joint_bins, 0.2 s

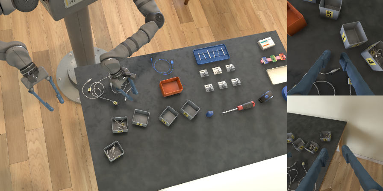R joints 28 100 -26 139 72 -57 -108, 494 -377 1098, 78 7 -62, 9 -100 0, 36. L joints 65 7 -82 92 72 -124 -42, 590 -29 883, 57 17 -81, 30 -95 0, 26. Camera 941 -390 2226, -22 28 -93, 60 80 10

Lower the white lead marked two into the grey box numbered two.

128 128 128 128 128 128 128 74 130 111 121 121 145 121 147 53
